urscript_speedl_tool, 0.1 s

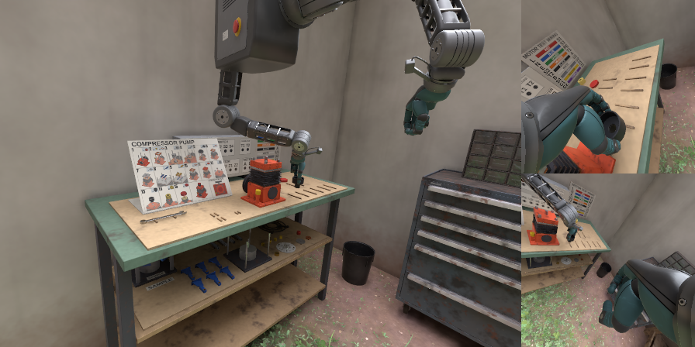R 408 43 688, 0 100 0, 23 0 97, 7, tips 17 31 106, 18 62 107, 7 44 74, -10 40 66. L 200 310 1182, 0 100 0, -4 0 -100, 49, tips 15 -15 124, 23 -79 125, 6 -78 125, -10 -42 56. Base. Camera 425, 2 24 97, 100 -6 0

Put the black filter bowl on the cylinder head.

speedl(in_tool([0.000, 0.000, 0.000, 0.00, 0.00, 0.00]), a=5) # right
rq_move(239) # right
set_thumb([0.000, 0.000, 0.000]) # right
set_index([0.000, 0.000, 0.000]) # right
set_middle([0.000, 0.000, 0.000]) # right
set_ring([0.000, 0.000, 0.000]) # right
speedl(in_tool([-0.039, 0.012, -0.168, -0.01, 0.01, -0.12]), a=5) # left
rq_move(164) # left
set_thumb([0.000, 0.000, 0.000]) # left
set_index([0.000, 0.000, 0.000]) # left
set_middle([0.000, 0.000, 0.000]) # left
set_ring([0.000, 0.000, 0.000]) # left
set_base([0.000, 0.000, 0.00])
